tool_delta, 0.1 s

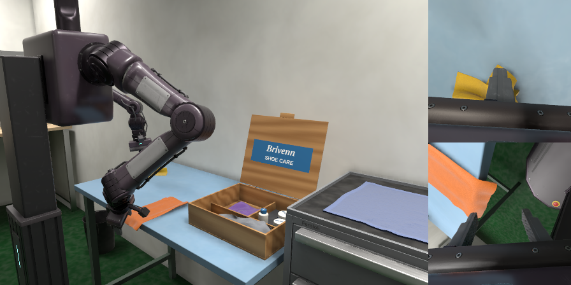R -319 497 985, -13 78 61, -24 57 -78, 67. L -360 426 1496, 11 99 3, -96 11 -24, 0. Base. Camera 523, 0 21 98, 100 0 0

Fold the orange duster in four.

R499501510513511499500 L485503503499498495500 B500500500
